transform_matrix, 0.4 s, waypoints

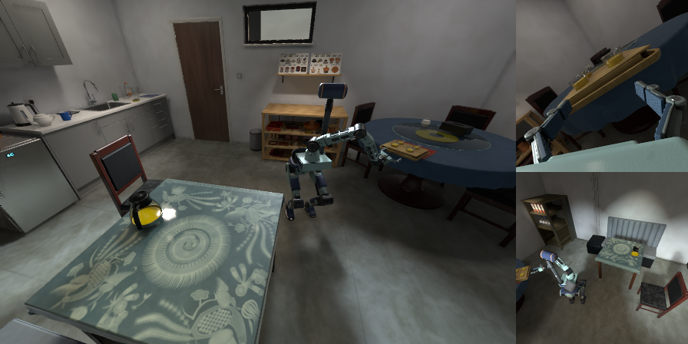R 120 735 782, -40 92 -1, 87 37 -33, 133. Base. Camera 1498 -720 1579, -84 13 -52, 16 99 -1
matrix: 0.296 0.870 -0.395 0.120 0.136 0.371 0.919 0.735 0.945 -0.326 -0.009 0.782; gripper: 0.133
base: 0.000 0.000 0.000

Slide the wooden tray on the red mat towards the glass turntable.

matrix: -0.015 0.920 -0.393 0.117 0.041 0.393 0.919 0.741 0.999 -0.002 -0.044 0.782; gripper: 0.138
